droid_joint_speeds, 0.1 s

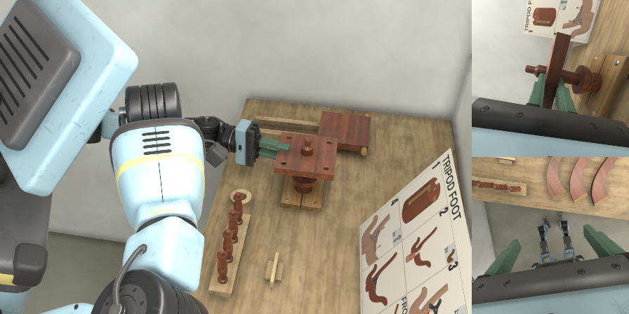R joints 146 21 -83 107 -58 98 -90, 364 -39 359, 0 0 -100, 0 -100 0, 110. L joints 52 53 -32 83 -20 19 -14, 660 362 124, 86 -51 0, 0 0 -100, 18. Torso joints 413. Base. Camera 371 -685 1018, 12 76 -64, 99 -16 0

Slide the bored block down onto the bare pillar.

[0.00, -0.01, 0.00, 0.00, 0.00, 0.00, 0.00, 0.00, -0.12, -0.29, 0.14, -0.34, -0.03, 0.25, -0.28, 1.00, 0.000, 0.000, 0.000, 0.00]
